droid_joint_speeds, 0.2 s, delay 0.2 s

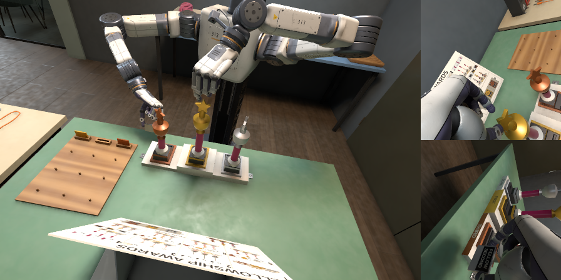R joints 81 54 -95 110 101 -34 -76, 529 -101 860, 54 19 -82, -33 94 0, 26, tips 15 18 124, 15 74 125, 6 45 63, -10 42 56, -22 42 51. L joints 128 44 -107 106 94 -65 44, 552 133 1106, 0 0 -100, -94 34 0, 10, tips 15 -29 124, 15 -65 126, 7 -43 74, -9 -40 66, -21 -39 59. Torso joints 620. Base. Camera 1009 351 1417, -67 -26 -69, -46 88 12

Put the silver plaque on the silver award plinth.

[-0.08, -0.48, 0.05, 0.27, -1.18, -0.15, 1.41, 0.89, 0.000, 0.000, 0.000, 0.000, 0.000, 0.000, 0.000, 0.000, 0.000, 0.000, 0.000, 0.000, 0.000, 0.000, 0.000, 0.00, 0.00, 0.00, 0.00, 0.00, 0.00, 0.00, 0.89, 0.000, 0.000, 0.000, 0.000, 0.000, 0.000, 0.000, 0.000, 0.000, 0.000, 0.000, 0.000, 0.000, 0.000, 0.000, 0.000, 0.000, 0.000, 0.00]
